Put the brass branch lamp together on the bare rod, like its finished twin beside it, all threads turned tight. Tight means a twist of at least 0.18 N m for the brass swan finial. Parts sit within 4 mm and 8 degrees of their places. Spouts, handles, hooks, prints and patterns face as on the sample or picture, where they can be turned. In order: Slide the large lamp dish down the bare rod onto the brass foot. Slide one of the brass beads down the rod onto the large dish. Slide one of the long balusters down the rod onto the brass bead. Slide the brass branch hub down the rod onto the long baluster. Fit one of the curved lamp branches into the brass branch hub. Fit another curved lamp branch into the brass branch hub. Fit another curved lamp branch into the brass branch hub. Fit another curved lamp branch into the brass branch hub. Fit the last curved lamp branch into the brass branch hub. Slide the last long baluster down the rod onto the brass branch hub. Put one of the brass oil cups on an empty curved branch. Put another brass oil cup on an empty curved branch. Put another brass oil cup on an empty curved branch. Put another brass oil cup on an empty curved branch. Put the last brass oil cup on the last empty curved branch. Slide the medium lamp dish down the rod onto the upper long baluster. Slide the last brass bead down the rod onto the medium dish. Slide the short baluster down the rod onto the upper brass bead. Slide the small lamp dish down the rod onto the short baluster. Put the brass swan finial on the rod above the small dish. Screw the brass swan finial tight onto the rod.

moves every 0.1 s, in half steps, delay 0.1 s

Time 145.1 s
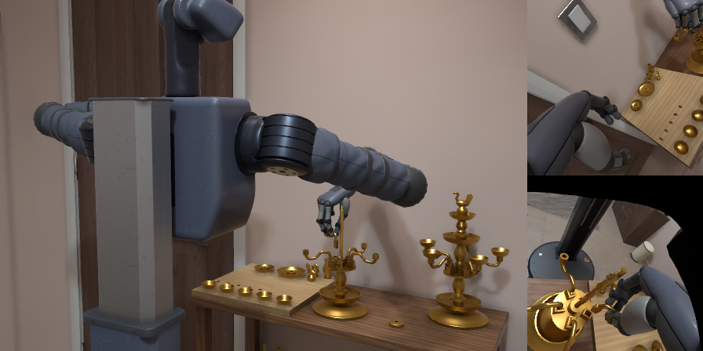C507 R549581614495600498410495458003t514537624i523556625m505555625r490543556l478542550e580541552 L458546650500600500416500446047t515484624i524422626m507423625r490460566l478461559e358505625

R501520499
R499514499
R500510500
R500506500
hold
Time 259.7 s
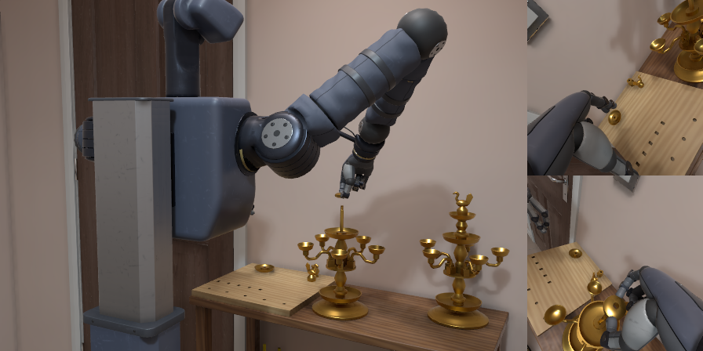C507 R554556604475597500506501600018t517523607i518569608m506545563r490543556l478542551e576463516 L481572638500600500416500446096t515511623i524397625m506395625r490459566l478461560e380519640

R501524499
R500522500
R500516500
R500512500
hold
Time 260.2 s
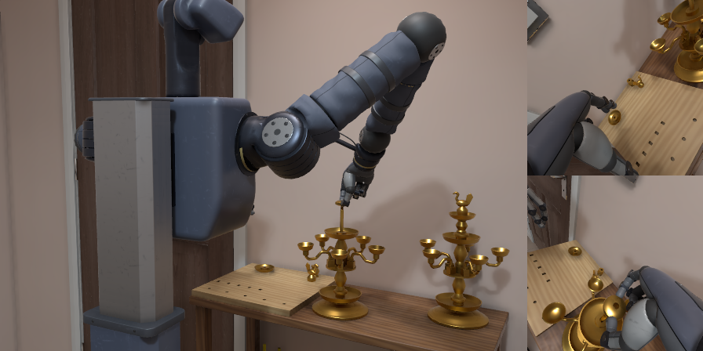C507 R554562604474597501507501600018t517523607i518569608m506545563r490543556l478542551e577464520 L481572638500600500416500446096t515511623i524397625m506395625r490459566l478461560e380519640

hold
hold
R500510500
R499526499
R500546500
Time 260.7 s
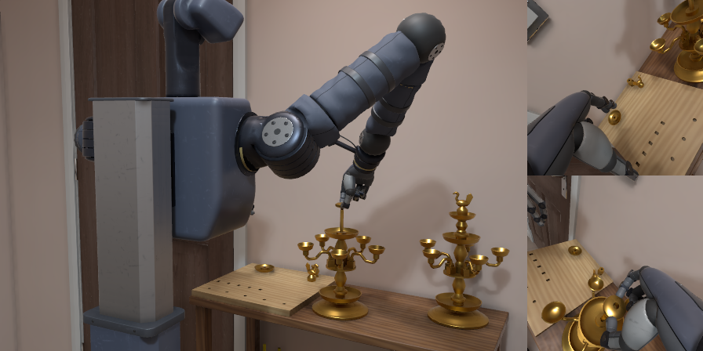C507 R554564604474597501507501600018t517523607i518569608m506545563r490543556l478542551e577464521 L481572638500600500416500446096t515511623i524397625m506395625r490459566l478461560e380519640

R500558500
R500554500
R500542500
R500528500
R499520499
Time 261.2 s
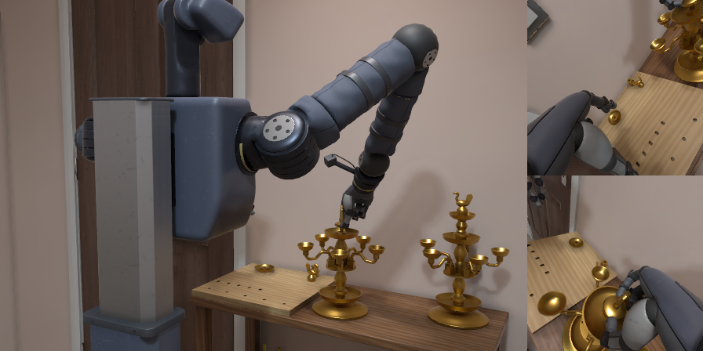C507 R554577604474597501507501600018t517523607i518569608m506545563r490543556l478542551e577468532 L481572638500600500416500446096t515511623i524397625m506395625r490459566l478461560e380519640

R499510499
hold
hold
Rt500505498i500493498 L504502501501504501500t500499500i500499500m500501500
Rt500502499i500498499 L508506503503506503500t500498501i500501500m500502500
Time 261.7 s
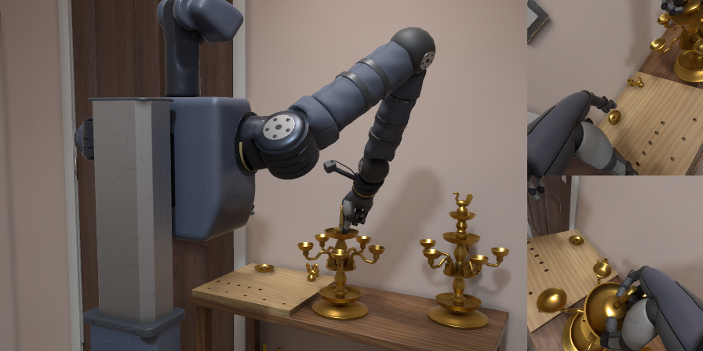C507 R554579604474597501507501600018t517523607i518569608m506545563r490543556l478542551e577469535 L481572638500600500416500446096t515511623i524397625m506395625r490459566l478461560e380519640

Rt500499500i500501500 L517512506507510504500i500501500
Rt500497500i501502500 L524520507510516504500t500496501i500503500m500504500
R500490500t499496500i500502500 L531524511513522507500t500494501i500501500m500502500l501500499
R501478499t499496500i500503500 L535526513516524507500t500497500i500503500m500503500
R510476490t499497500i499505500m500499505r500499502l501498502 L537528511514524506500t500499500i500502500
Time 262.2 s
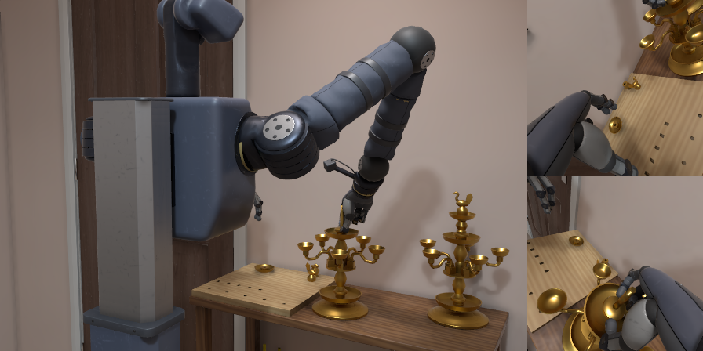C507 R554578604474597501507501600023t517520607i517572608m506545563r490543556l478542551e576468534 L487576641496599509409500459091t515505625i524400625m506399625r490459566l479461559e386520642

R523482477m500498507r500498506l500499503 L537528511516524504500t500494501i500504501m500504500r500500499l500499499
R544488459500498497500m500499507r500498506l500499504 L537528511516524504500t500498500i500502500m501500500r500500501l500500501
R565492441500498494500m500500506r500499503l500499503 L538528513514524503500t500496500i500502500m500502500r500501500l500499500
R581494425499498493500r500500502l500500502 L540528511514522503500t500501499m500503500r500500501l500500501
R586496417500496492500r500500502l501498503e524578349 L540528511516520501500t500498500i500504500m500505500
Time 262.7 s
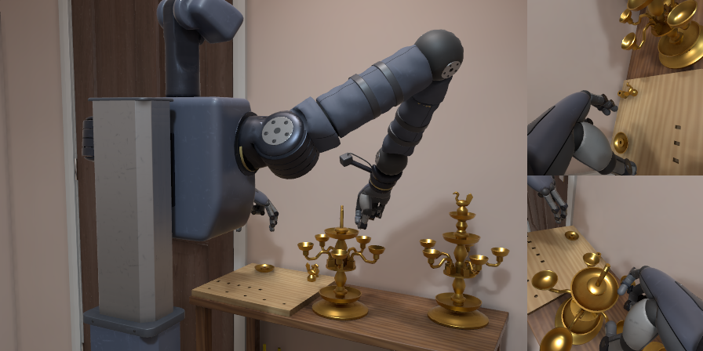C507 R566574594477597501506501600027t516518607i517576608m506543573r490540562l478540556e583473514 L497585645495597524402500481082t515501625i524404626m506402625r490460566l479461559e397523644

R584498417500496492500m500500501l501499503e504568368 L538528513514520500500t500497500m500505500
R577498421497496492500r500500502e490550394 L534528514513518501500t500496500i500504500m500505500
R575496422499494490500r500500502l500500502e479524417 L535526516511518500500i500504500m500505500
R578494420499494487500e470504431 L538528516511518500500t499497500m500505500
R586492414499496487500e468496442 L541530516511516500500t499497500i500504500m500505500e541496501
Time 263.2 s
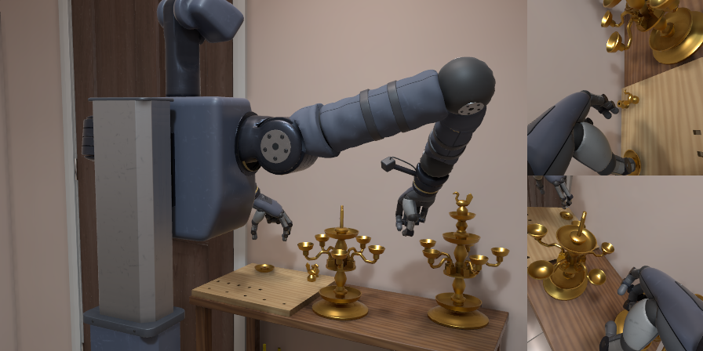C507 R588573572485599501502500600027t516518607i517576608m506543574r490540566l478539559e584489480 L508592649499593536400500499072t515497625i524410626m506410625r490460566l479461560e407526645

R591490410499496487500e469496449 L544528516511516497500t500496500i500504500m500505500e551480503
R586492417499494487500e473498459 L547526518511516497500i500504500m500505500e555472499
R575494428499494487500e480500469 L547528518510514499500t500496500i500504500m500505500e557480497
R558496445499496487500e486500480 L547528518507512499500i500504500m500505500e554496494
R538498465499496490500e492500489 L547528518507510499500t500496500i500504500m500504500e557498492
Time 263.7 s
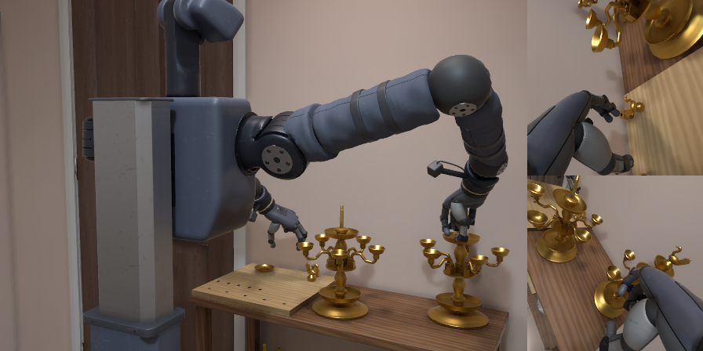C507 R610572550496600500497500600027t516518607i517576608m506543574r490540566l478539560e577489467 L521600654506589545401500514059t515492625i524416626m506418625r490460566l479461560e421522646

R520498483 L547530521507508499500t500491500i500505500m500505500e559498489
R507498496500500497500 L548526523506508497500t500496500i500505500m500504500
L547526521504506499500t500496500i500505500m500505500
L545526523503504500500t500496500i500506500
L542522523i500505500m500504500
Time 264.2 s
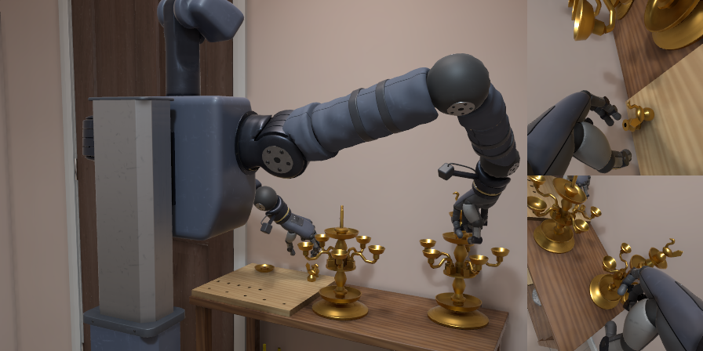C507 R614572547500600500495500600027t516518607i517576608m506543574r490540566l478539560e576489465 L534608660510587549402499521045t515485625i524424626m506426625r490460566l479461560e437523642

L538518521t500495500i500504500
L530514516t500499500m500501500
L518508510t500494499i500504499m500503499r500500499l500500499
L508504506t500499500i500501500m501500500r500501500
Lt500494499i500502499m500502499r500500499
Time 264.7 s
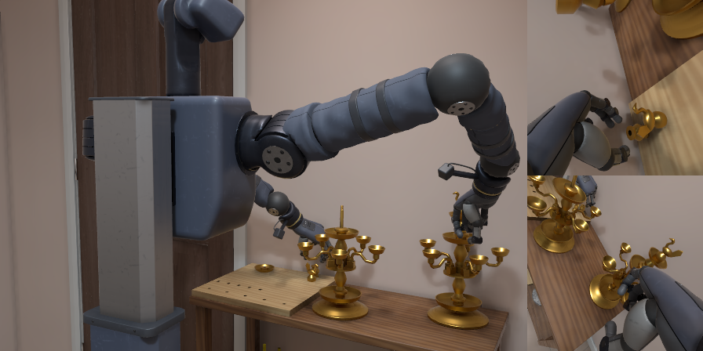C507 R614572547500600500495500600027t516518607i517576608m506543574r490540566l478539560e576489466 L543612665510587549402500521033t515478624i524430625m506430625r490460566l478461559e449524637

Lt500499500i500499500m500499500r500500501l501500500
hold
Lm500499501
L499504499t500501500
L499512499499502499500
L499522501r500500499
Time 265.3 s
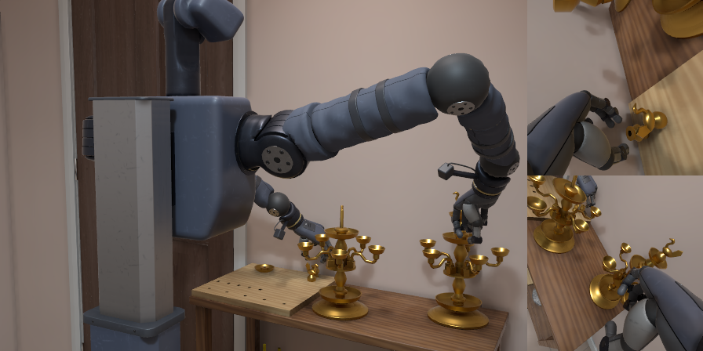C507 R614572547500600500495500600027t516518607i517576608m506543574r490540566l478539560e576489466 L543612665511587549402500521033t515477624i524430625m506429625r490460567l479461559e450524637

L500530500
L500530500
L500520500
L500512500
hold
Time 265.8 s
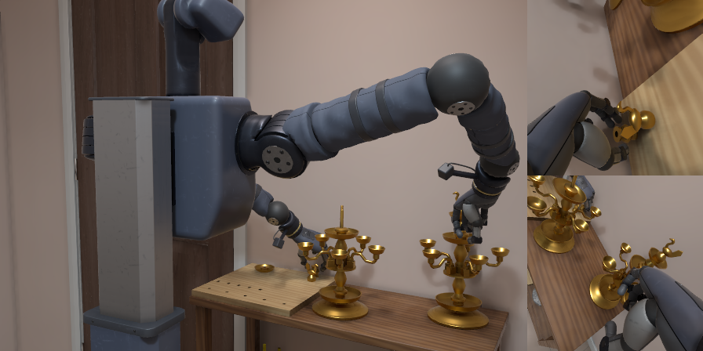C507 R614572547500600500495500600027t516518607i517576608m506543574r490540566l478539560e576489466 L543619665511587548402500522033t515477624i524430625m506429625r490460566l479461559e451529635

hold
Lt500495500i500504500m500505500
hold
Li500504500m500506500
Lt500496500i500504500m500506500
Lt500496500i500504500m500506500
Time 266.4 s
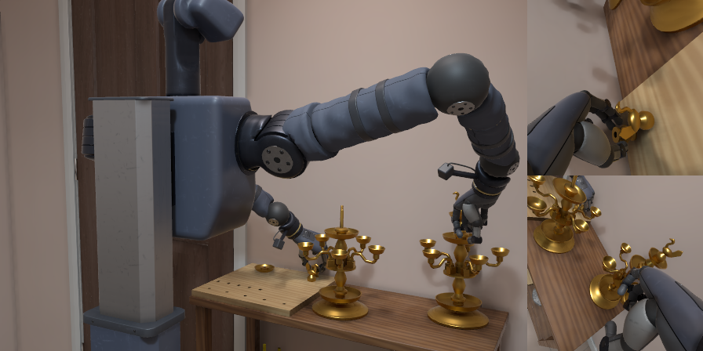C507 R614572547500600500495500600027t516518607i517576608m506543574r490540566l478539560e576489466 L543619665511587548402500522023t515472624i524434625m506435626r490460566l479461559e451530635

Lt500496500i500504500m500506500
Lt500501500i500505500m500501499
Lt500496499i500501500m500502499
Lt501491498i499502499m500504498r500500498l500500498
Lt501486496i499503498m500505498r500500497
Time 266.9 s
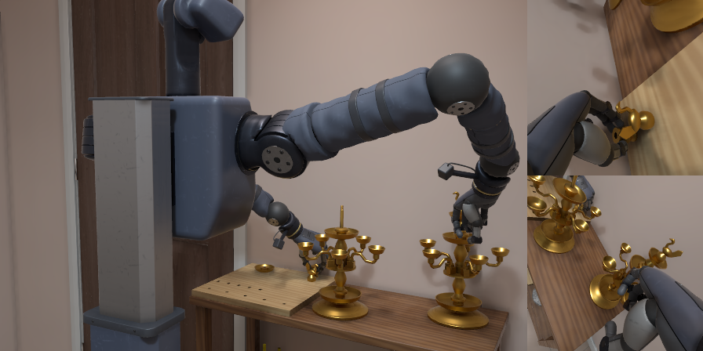C507 R614572547500600500495500600027t516518607i517576608m506543574r490540566l478539560e576489466 L543619665511587548402500522019t515472625i524438626m506439625r490460566l479461559e451530635

Lt501488497r500500497l501500497
Li500506499m499507498r500500497
Lr500500497l501500498
Lt501489497r500500497l500500498
hold
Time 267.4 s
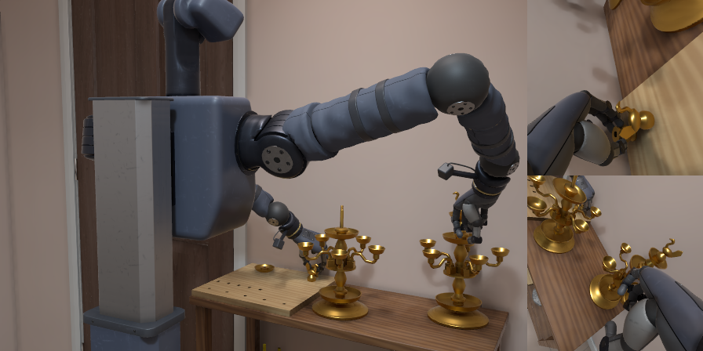C507 R614572547500600500495500600027t516518607i517576608m506543574r490540566l478539560e576489466 L543619665511587548402500522016t515469624i524438626m506440626r490460562l479461555e451530635

L500498500i499505498r500499497l500500498
L500488500
L500476500
L500464497r499499498l500499499
L500456492
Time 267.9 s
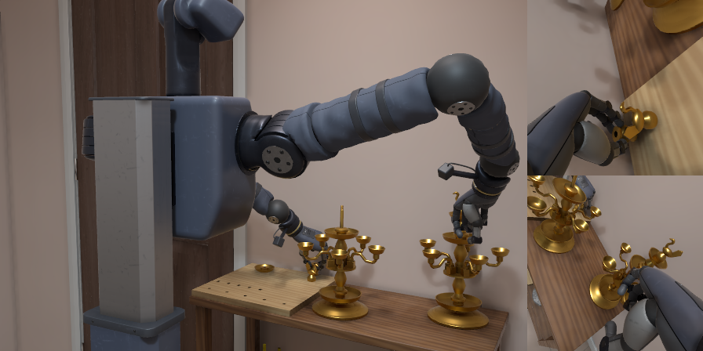C507 R614572547500600500495500600027t516518607i517576608m506543574r490540566l478539560e576489466 L543617665511587548402500522015t515469624i524438625m506440626r490459558l479461553e451528636

L504444476
L507434456r500499499l500499499
L511418438499500499500
L513406428
L513400425497500500500
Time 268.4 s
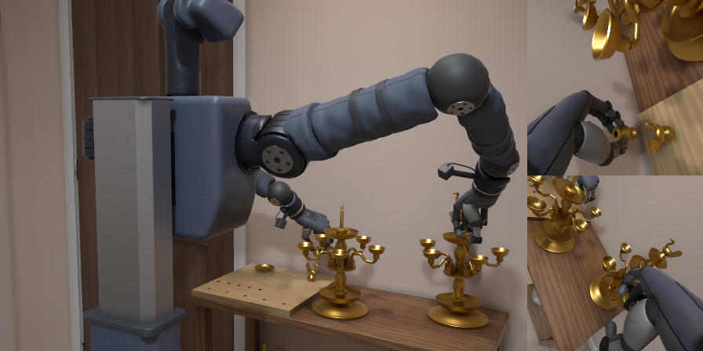C507 R614572547500600500495500600027t516518607i517576608m506543574r490540566l478539560e576489466 L544600656512587548402501522015t515469624i524438625m506440626r490458556l478459551e446518639

L510398428
L509398426497500500500
L509400426
L509402424497500500500
L510404419
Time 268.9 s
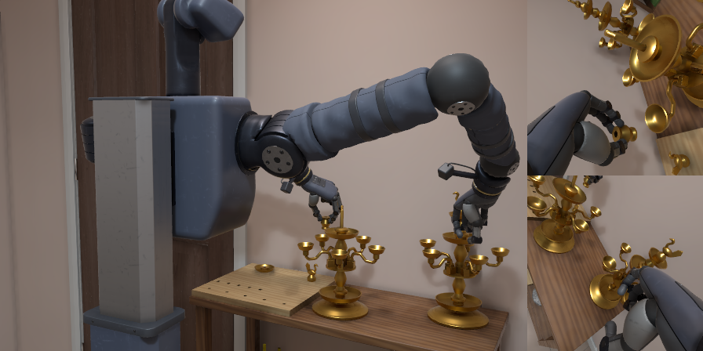C507 R614572547500600500495500600027t516518607i517576608m506543574r490540566l478539560e576489466 L547572635512588547403502522015t515469624i524438625m506440626r490458556l478459551e446500637

L513410414497500500500
L514418412
L517438415497500500500
L519458422e530484473
L514478443e525514489
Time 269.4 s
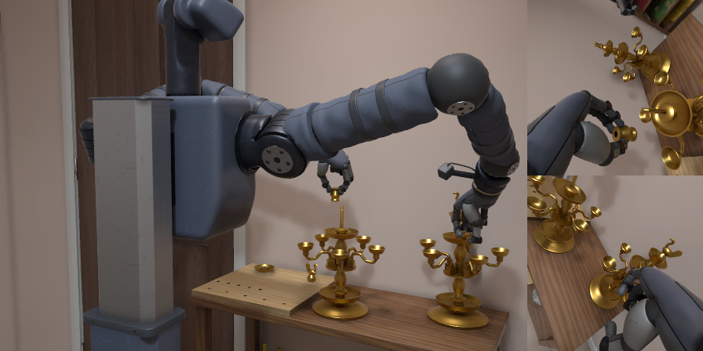C507 R614572547500600500495500600027t516518607i517576608m506543574r490540566l478539560e576489465 L552549610513589544402503522015t515469624i524438625m506440626r490458556l478459551e453484628

L510490467499500499500e517526500
L504496487e508518503
hold
hold
L500500500
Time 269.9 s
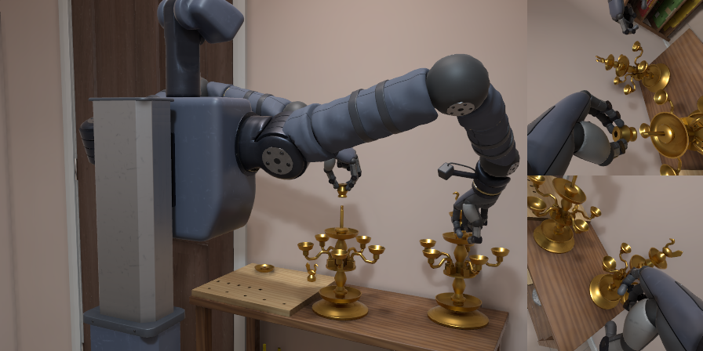C507 R614572547500600500495500600027t516518607i517576608m506543574r490540566l478539560e576489465 L554546603513589544402503522015t515469624i524438625m506440626r490458556l478459551e456488628

L500502500
L499512501496500501500e497518508
L497522503493500499500e497532514
L497522503496500499500e497534514
L499520501e501530510
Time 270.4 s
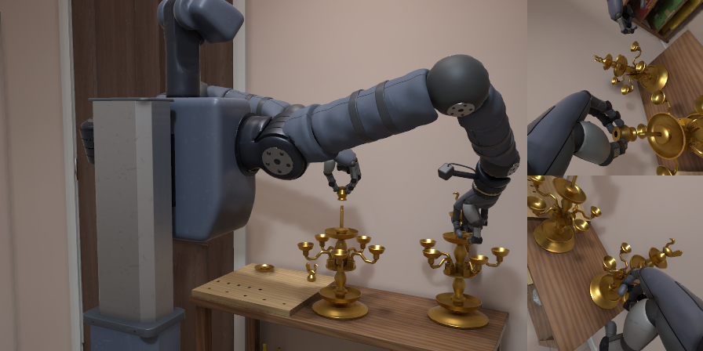C507 R614572547500600500495500600027t516518607i517576608m506543574r490540566l478539560e576490465 L553549604513590541402504522015t515469624i524438625m506440626r490458556l478459551e455492630

L499516499t499489497m501506497r500499500l500499500
L500512497
hold
hold
hold
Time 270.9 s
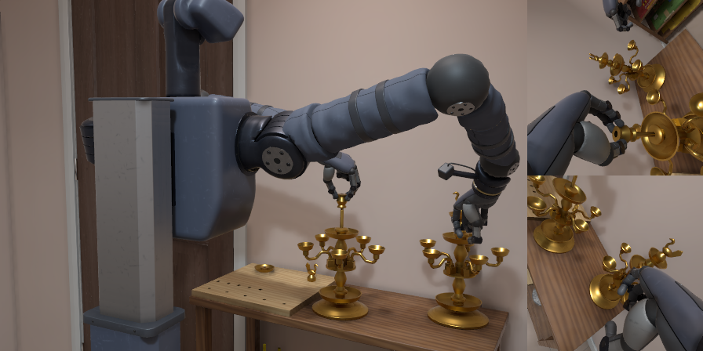C507 R614572547500600500495500600027t516518607i517576608m506543574r490540566l478539560e576489465 L553553603513590541403504522015t515469624i524438625m507440626r490457556l478458551e456496631

hold
L500500500
L500510500
L500522500t501489497m499506497
L500534500e506538506
L499544501e504558510
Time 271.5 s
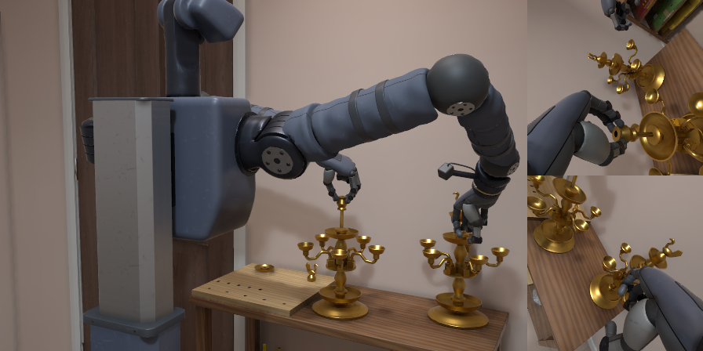C507 R614572547500600500495500600027t516518607i517576608m506543574r490540566l478539560e576489465 L553556604513590541403504522015t515469624i524438625m507440626r490457556l478458551e456497631

L499542501e500548508
L499534499e501538504
L499524499e499530504
L499516499
L499508499
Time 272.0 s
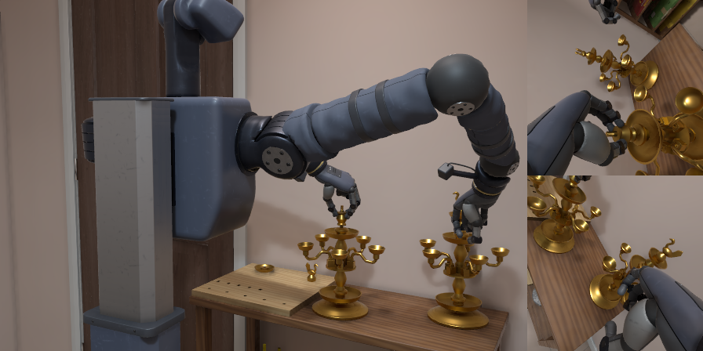C507 R614572547500600500495500600027t516518607i517576608m506543574r490540566l478539560e576489465 L553566604513590541403504522015t515469624i524438625m506440625r490457556l478458551e457509633

hold
hold
hold
L500500500t501491498i499504499m500505498
Lt500497500i500501500m500502500
Lt500501500i500499500m500499500
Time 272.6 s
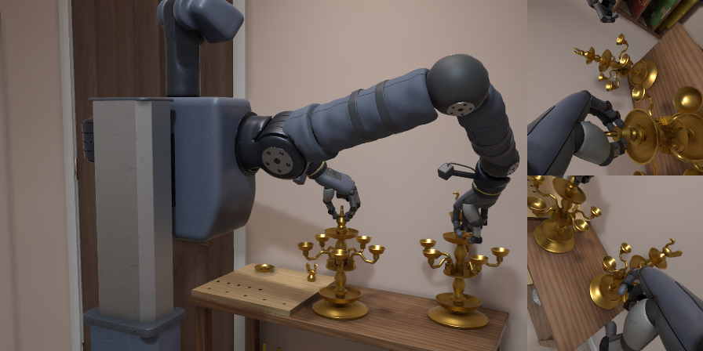C507 R614572547500600500495500600027t516518607i517576608m506543574r490540566l478539560e576489465 L553567604513590541403504522016t515470624i524438625m507440625r490457556l478458551e457510633

Lt500502500i500498500m500498500
Lt500503500i500496500m500497500
Lt500504500i500495500m500496500
Lt500506500i500493500m500491500r500501502l501502502
Li500494500r500502506l500501503
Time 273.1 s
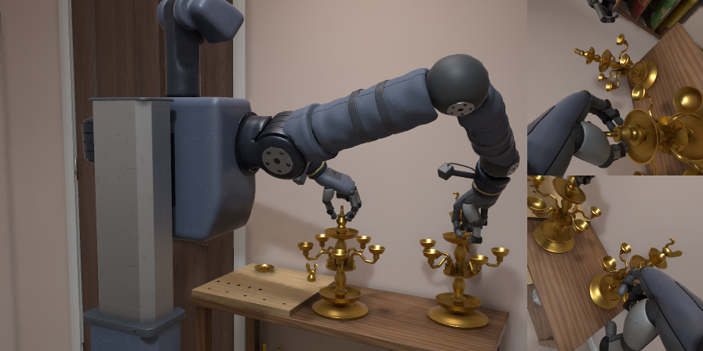C507 R614572547500600500495500600027t516518607i517576608m506543574r490540566l478539560e576489465 L553567604513590541403504522025t515474625i524433625m507435626r490457556l478458551e457510633

Lr500501505l500501504
hold
Lr500500502
Lr500500502l501502503
Lr500500502l501502503
L499490499r500500502l501501503
L499480501t500501500i500499500m500499499r500500502
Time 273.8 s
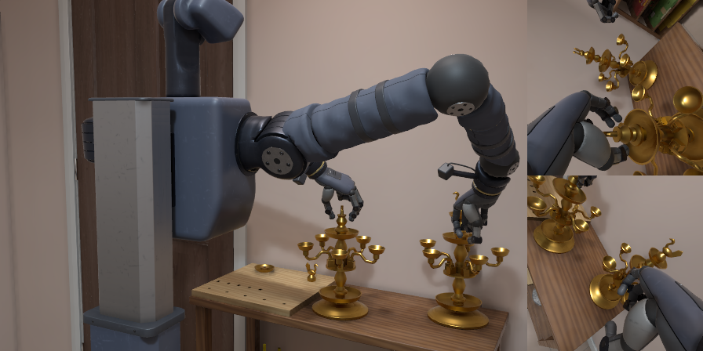C507 R614572547500600500495500600027t516518607i517576608m506543574r490540566l478539560e576489465 L553567604513590541403504522035t515478625i524428625m507428626r490459564l479461558e457510633

L501480510497492500500
L500490520496482501500t500503500i500498500m500497500r500501501e504512499
L500506534494470503500e501532501
L497518548492458500500t501503500i500497500m500497500e504548501
L493528558492452500500e500544500
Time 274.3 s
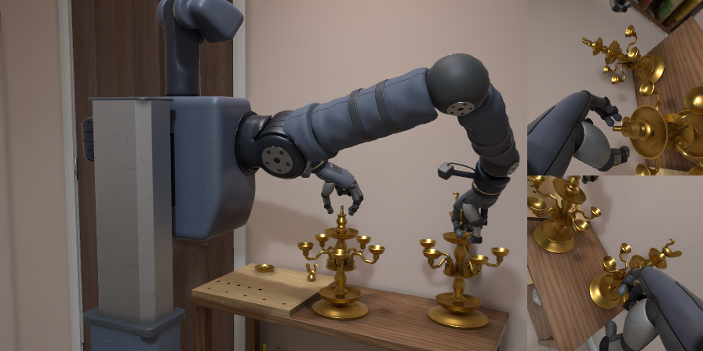C507 R614572547500600500495500600027t516518607i517576608m506543574r490540566l478539560e576489465 L553564608507592540400504509039t514480625i524426625m507426625r490460566l479461559e457512633

L486532562489448500500t500503500i500497500m500497500
L476534564490446499500t500503500i500497500
L467538564490446499500t500504500i500497500m500497500
L460542562492448497500i500497500m500497500
L453544564490448496500t500503500i500497500m500497500
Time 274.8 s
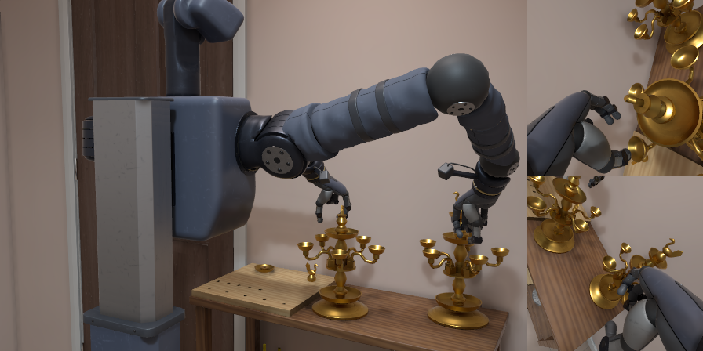C507 R614572547500600500495500600027t516518607i517576608m506543574r490540566l478539560e576489465 L548573624490595529408503460048t515485625i524422625m507422625r490460566l479461559e456521634

L448544564492448494500t500503500i500497500m500497500
L442544564492450494500t500504500i500497500m500497500e467538513
L440546562493452493500i500497500m500497500
L440546562493452493500t500503500i500497500m500497500
L439546564496452493500t500503500i500497500m500497500
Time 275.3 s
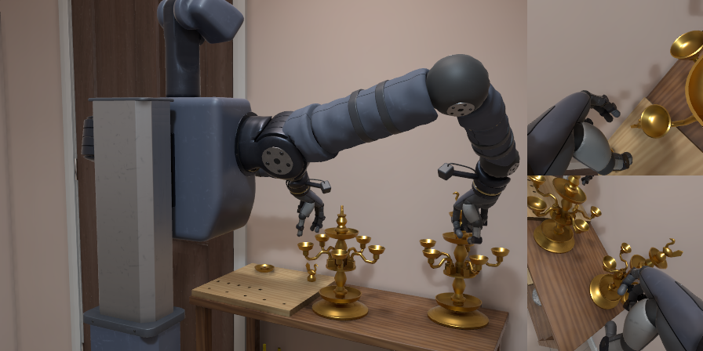C507 R614572547500600500495500600027t516518607i517576608m506543574r490540566l478539560e576489465 L533586641485598514438502422057t515489625i524417625m507417625r490460566l479461559e447530638

L439546564496452493500t500504500i500497500m500496500
L442546564496454493500i499497500
L442546564497454492500t500504500i499496500m500496500
L446546562497454492500i500497500
L450548564497452492500t500504500i500496500m499496500
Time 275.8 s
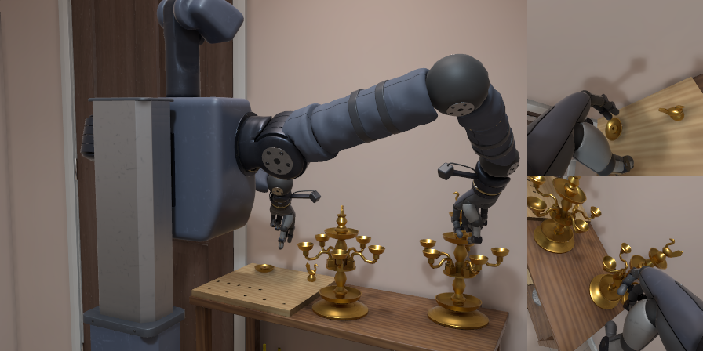C507 R614572547500600500495500600027t516518607i517576608m506543574r490540566l478539560e576489465 L517599658489599504479501402067t515494625i523412625m507412625r490460566l479461559e437538640

L456550564499452490500
L462548564501452490500t500503500i500497500m500497500
L470544558503458492500
L479538547501464493500t500502500i500498500m500498500
L486526534501474496500
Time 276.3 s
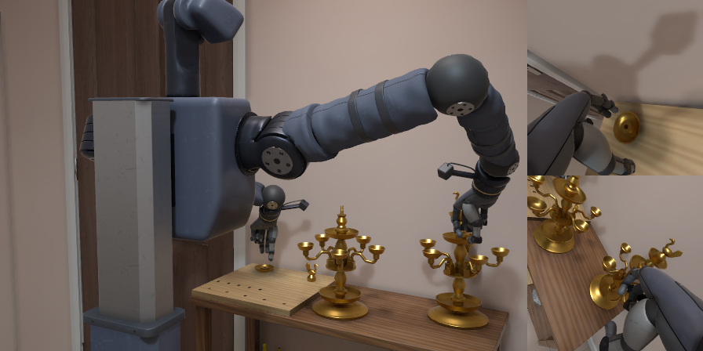C507 R614572547500600500495500600027t516518607i517576608m506543574r490540566l478539560e576489465 L505613677498600499526500404077t515499625i524407625m506407625r490460566l479461559e436546637

L493516518501484496500
L497506508
hold
L500500500501500501500
L500500500
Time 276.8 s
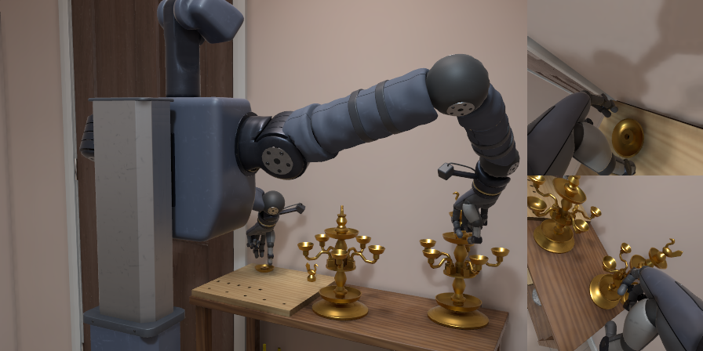C507 R614572547500600500495500600027t516518607i517576608m506543574r490540566l478539560e576489465 L504616681500600500536500407079t515500625i524406625m506406625r490460566l479461559e437547636

hold
L500500500
L500508500
L500516500
L500524500
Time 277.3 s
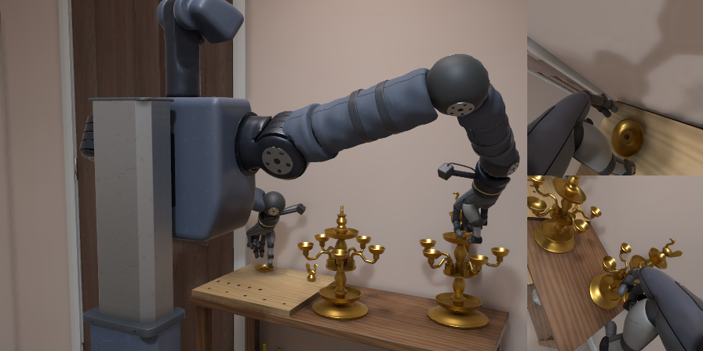C507 R614572547500600500495500600027t516518607i517576608m506543574r490540566l478539560e576489465 L504617681500600500537500407079t515500625i524406625m506406625r490460566l479461559e438547636

L500530500499500499500
L500526500
L500518500
hold
hold
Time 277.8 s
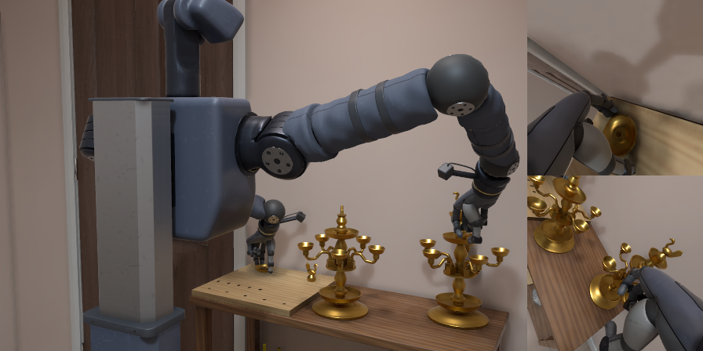C507 R614572547500600500495500600027t516518607i517576608m506543574r490540566l478539560e576489465 L504624681500600500537499407079t515500625i524406625m506406625r490460566l479461559e439550634

Lt500497500i500504500m500504500
Lt500496500i500505500m500505500
Li500505500m500505500
Lt500496500i500505500m500505500
Lt500496500i500505500m500505500
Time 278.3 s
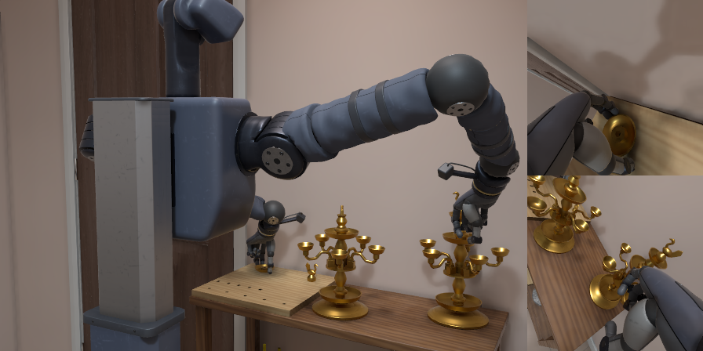C507 R614572547500600500495500600027t516518607i517576608m506543574r490540566l478539560e576489465 L504624681500600500537500407070t515497625i524412625m506411625r490460566l479461559e439550634

Lt500496500i500505500m500505500
Lt500496500i500505500m500505500
Lt500496500i500505500m500505500
Lt500501500i500501500m501500500
Lt500496500i500501500m500501500
Lt501491500i500503500m500503499r500500498l500499498
Lt501487500i500505500m500505499r500500497l501500497
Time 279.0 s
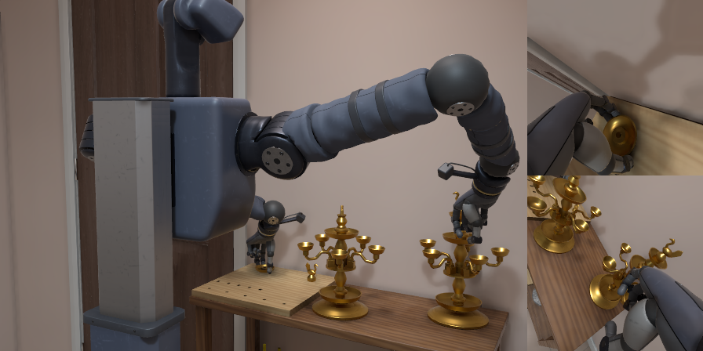C507 R614572547500600500495500600027t516518607i517576608m506543574r490540566l478539560e576489465 L504624681500600500537500407060t515492625i524418625m506417625r490460566l479461559e439550634

Lt501489500m500505499r500500497l501500497
Lt500489499i499507499m500507499r500500497l501500498
Lr500500497l500500498
Lr500500497l500500498
Lt501488499r500500497l500500498
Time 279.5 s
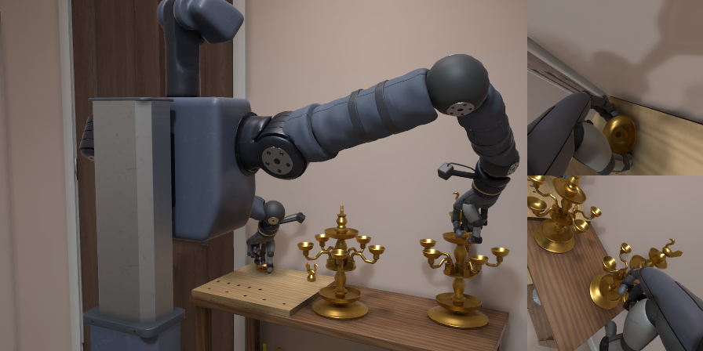C507 R614572547500600500495500600027t516518607i517576608m506543574r490540566l478539560e576489465 L504624681500600500537500407057t515491624i524419625m506419625r490460560l479461555e439550634

hold
L500488497i500505500m500505499r500499498l500499498e494502500
L503474494500504500500
L511458480500514500500
L524442462500524500500r499499498l500499499
L537428444500534500500
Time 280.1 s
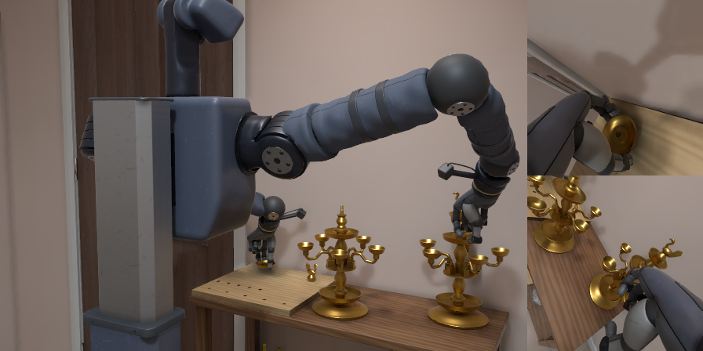C507 R614572547500600500495500600027t516518607i517576608m506543574r490540566l478539560e576489465 L505619679500600500532500405057t515491624i524419625m506418625r491459558l479460552e437549635

L544422434499542501500
L548418427499546501500r500498499l500499499
L548418424500546500500
L548418424500546500500
L548418424497548500500e514466506
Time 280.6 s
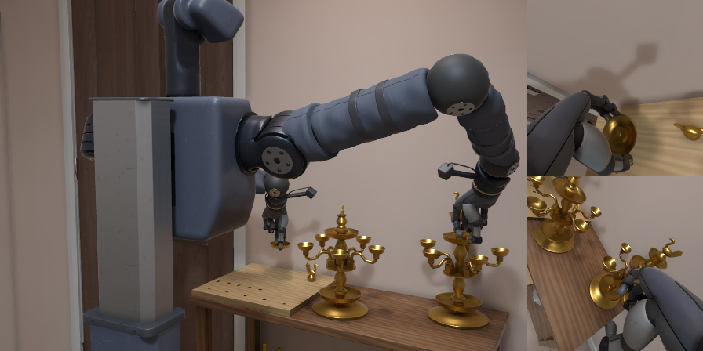C507 R614572547500600500495500600027t516518607i517576608m506543574r490540566l478539560e576489465 L517598660500600500494500400057t515490624i524419625m506418625r490457556l478458551e435539640

L550420422497546500500
L550422419500546500500
L551422421500546500500
L551424421499546501500
L550426419499548501500
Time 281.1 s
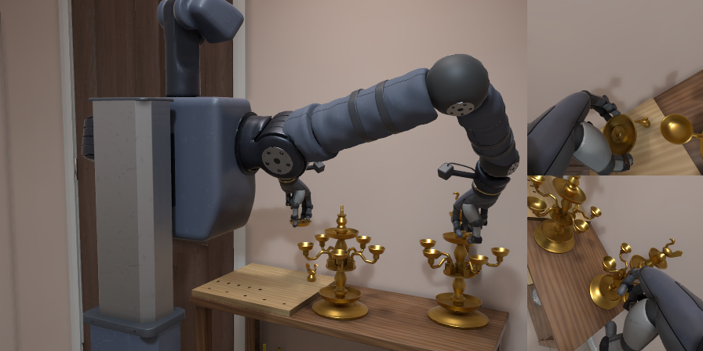C507 R614572547500600500495500600027t516518607i517576608m506543574r490540566l478539560e576489465 L530576639499600500451499413057t515490624i524419625m506418625r490457556l478458550e441528640

L551428418499550499500
L552432419499550499500e538472485
L555436419500548500500e548476477
L554448424500544500500
Re501502501 L550464431500538500500e542470475
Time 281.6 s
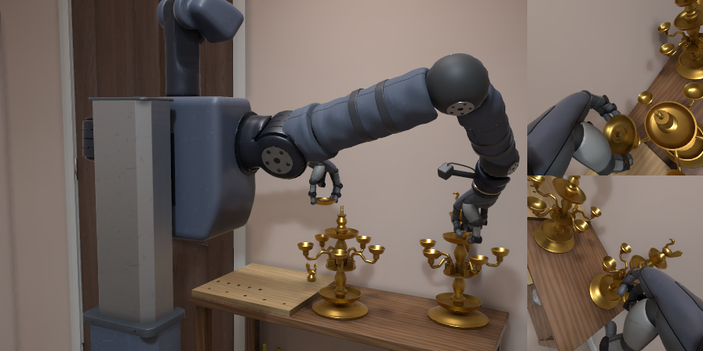C507 R614572547500600500495500600027t516518607i517576608m506543574r490540566l478539560e576489465 L545557616498600500417499444057t515490624i524419625m506418625r490457556l478458550e452519636

L537478449500526500500e533458479
L523490469499514499500e520462486
L510494487499506499500e504482496
Le501494499
hold
